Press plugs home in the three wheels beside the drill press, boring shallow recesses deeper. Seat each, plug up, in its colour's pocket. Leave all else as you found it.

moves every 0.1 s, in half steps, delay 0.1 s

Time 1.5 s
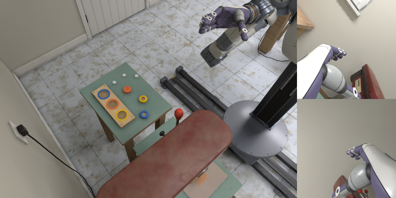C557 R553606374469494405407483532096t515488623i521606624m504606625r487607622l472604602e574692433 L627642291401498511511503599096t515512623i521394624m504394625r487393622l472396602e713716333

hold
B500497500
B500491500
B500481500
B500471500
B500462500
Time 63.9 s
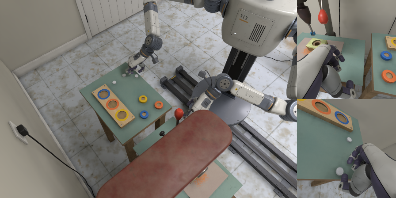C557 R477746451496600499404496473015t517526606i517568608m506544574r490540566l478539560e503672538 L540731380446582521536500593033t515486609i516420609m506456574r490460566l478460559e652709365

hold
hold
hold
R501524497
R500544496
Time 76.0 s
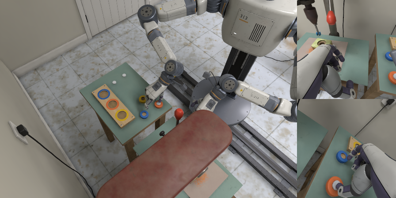C557 R502742395489599492419486444044t515506621i515587621m506544574r490540566l478540559e497682490 L545729377446582520535500594033t515486609i516420609m506456574r490460566l478460559e656708363

R502510499
R502512499
R500514500
hold
R498514501t501499500
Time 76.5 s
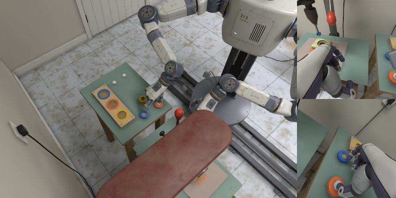C557 R502743395489599492419486444043t514507620i515587621m506544574r490540566l478540559e497682489 L545729377446582520535500594033t515486609i516420609m506456574r490460566l478460559e656708364

R498508501
R497502502
R496496500t502499500
R496492500t501499500e499490498
R500492504
R506498510
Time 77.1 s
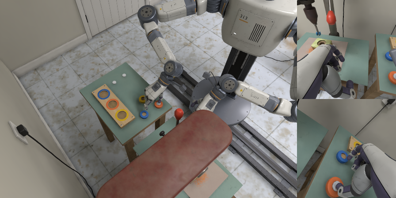C557 R501742395489599492418487444044t516506620i515587621m506544574r490540566l478540559e497682490 L545729377446582520535500594033t515486609i516420609m506456574r490460566l478460559e656708364

hold
R500502504
hold
hold
hold
R494502490t500501500
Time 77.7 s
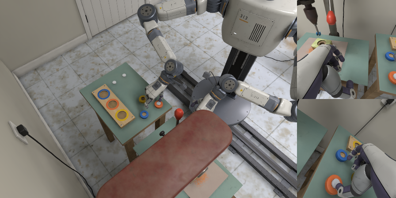C557 R502742397489599492419486444045t516506620i515587621m506544574r490540566l478540559e496681491 L545729377446582520535500594033t515486609i516420609m506456574r490460566l478460559e656708364

R489502484
R489506485
R496510493
R499514498
R500516500
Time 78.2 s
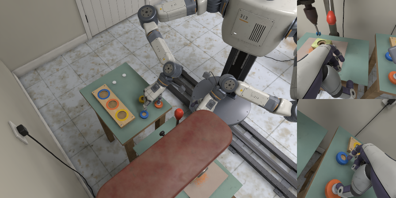C557 R500743394489599492419486444044t515507620i515587621m506544574r490540566l478540559e497682489 L545729377446582520535500594033t515486609i516420609m506456574r490460566l478460559e656708364

R501522502t500499500
R501526502
Rt500498501
R498526501
hold
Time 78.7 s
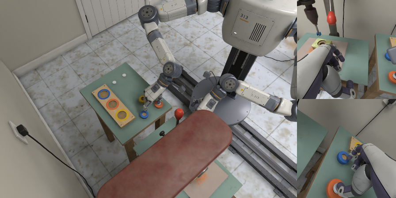C557 R501743394490599492419487444042t514508619i515587621m506544574r490540566l478540559e497682489 L545729377446582520535500594033t515486609i516420609m506456574r490460566l478460559e656708364

Rt501496501
hold
R499520503
R499512507t502496502
R499502507
R498492505
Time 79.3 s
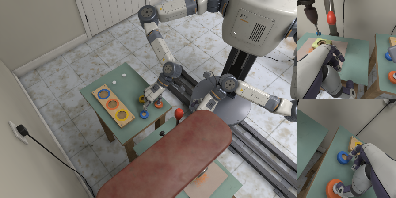C557 R500743394490599492418487444042t515508619i515587621m506544574r490540566l478540559e497682489 L545729377446582520535500594033t515486609i516420609m506456574r490460566l478460559e657708364

R504490507t499496500
R510492510
R511498512t499501499
hold
Rt499502500
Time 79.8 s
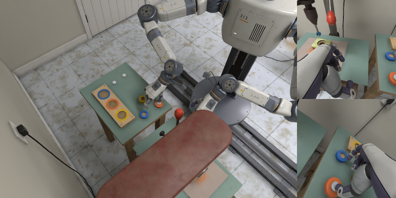C557 R502741396489599492419486444046t516504621i515587621m506544574r490540566l478540559e497682491 L545729377446582520535500594033t515486609i516420609m506456574r490460566l478460559e656708363

hold
hold
R499500494e500492491
R499500489
R499504489
R499512494
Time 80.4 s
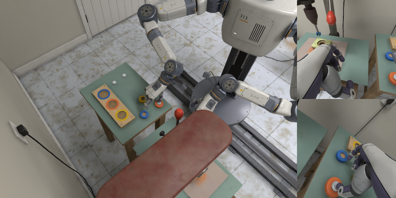C557 R502742396489599492418486444044t515507620i515587621m506544574r490540566l478540559e497681490 L545729377446582520535500594033t515486609i516420609m506456574r490460566l478460559e656708364

R499514498
R500516500
R501522502
R501530502
R498530501t501498500
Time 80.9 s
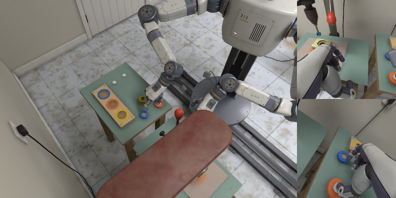C557 R502743395489599491419486444042t514508620i515587621m506544574r490540566l478540559e497682489 L545729377446582520535500594033t515486609i516420609m506456574r490460566l478460559e656708364

Rt502497500
hold
Rt503496501
hold
R499528503500502504500t503496502
R499534503
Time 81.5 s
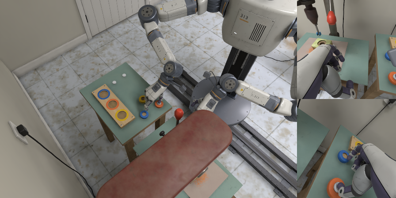C557 R502743395490599492419487443042t514508619i515587621m506544574r490540566l478540559e497682489 L545729377446582520535500594033t515486609i516420609m506456574r490460566l478460559e656708364

R502538503t504496502
R502544503
R499546503
hold
Rt505494501
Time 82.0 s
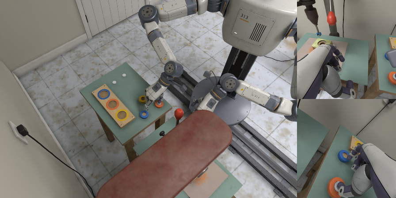C557 R502743395490599492418487444041t513510619i515587621m506544574r490540566l478540559e497682489 L545729377446582520535501594033t515486609i516420609m506456574r490460566l478460559e656708364

hold
Rt506494501
hold
R498542501t506495502
R498532501
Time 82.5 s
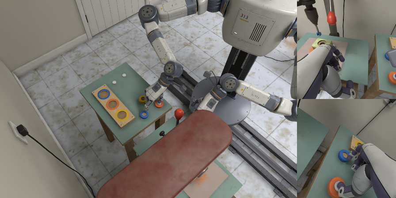C557 R502744395491599492418488443041t514509618i515587621m506544574r490540566l478540559e497682489 L545729377446582520535501594033t515486609i516420609m506456574r490460566l478460559e656708364

R496518500t507495502
R496508500
R497500499t506496501
R500494500t505498501
R502490503t502499500
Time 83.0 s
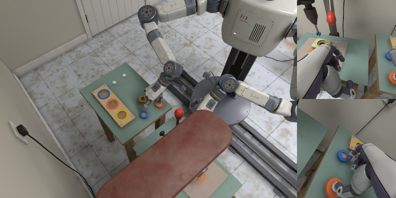C557 R501743395490599493418487444044t519506619i515587621m506544574r490540566l478540559e497682489 L545729377446582520535500594033t515486609i516420609m506456574r490460566l478460559e656708363

R505492509t498501500
R507496512t496501500
R506500510t496500501
Rt497500501
hold
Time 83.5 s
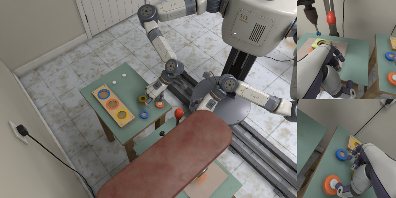C557 R503742397488599492418486444044t517506620i515587621m506544574r490540566l478540559e497682491 L545729377446582520535500594033t515486609i516420609m506456574r490460566l478460559e656708363

hold
R502500492
R506502485e500492484
R504504486e501496486
R501508493
R500510500
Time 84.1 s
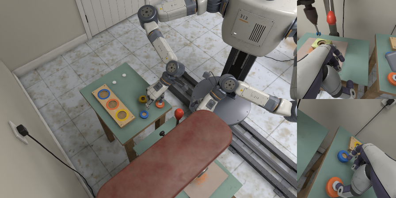C557 R503742395488599492418486444044t516506620i515587621m506544574r490540566l478540559e497681489 L545729377446582520535500594033t515486609i516420609m506456574r490460566l478460559e656708363

R498510501
R498510501
R498512501
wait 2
R497516502t500499500
R496520500
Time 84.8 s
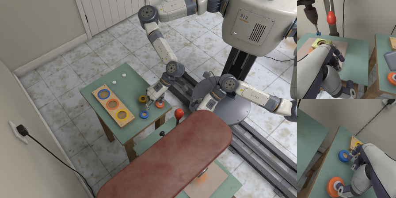C557 R503743395489599492418486444043t515507620i515587621m506544574r490540566l478540559e497682489 L545729377446582520535500594033t515486609i516420609m506456574r490460566l478460559e656708364

R495524503
R495528503
Rt501499500
R495528503
hold
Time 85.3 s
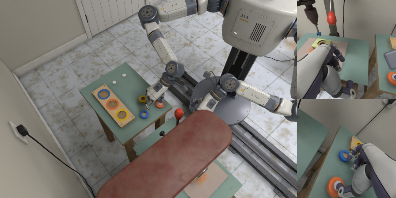C557 R503743395490599492418487444043t514507619i515587621m506544574r490540566l478540559e497682488 L545729377446582520535500594033t515486609i516420609m506456574r490460566l478460559e657708364

hold
R494522501
R492516502t502499501
R492512502
R492512502
R494512501t501501500
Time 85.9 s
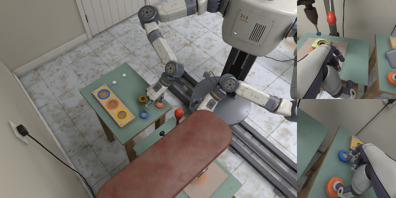C557 R503743395490599493418487444045t516506620i515587621m506544574r490540566l478540559e497682489 L545729377446582520535500594033t515486609i516420609m506456574r490460566l478460559e656708364

R494512501499500503500t500502500
R493512499
R491512500t499503500
hold
Rt500502500
R498510501
